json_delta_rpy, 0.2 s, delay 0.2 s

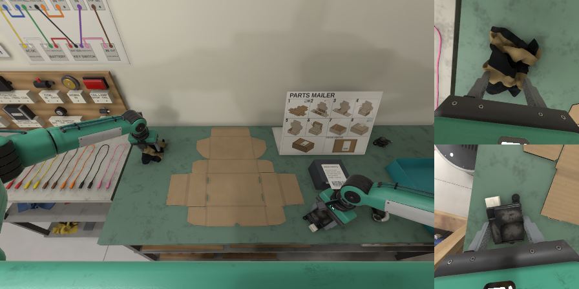R 369 -392 21, -6 12 -99, 90 44 0, 63. L 678 317 52, 17 1 -99, 6 -100 0, 66. Base. Head 0 50. Camera 132 0 738, 64 0 -77, 0 -100 0

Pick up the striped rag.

{"right": {"grip": 0.49}, "left": {"position": {"x": -0.1, "y": -0.3, "z": -7.1}}}
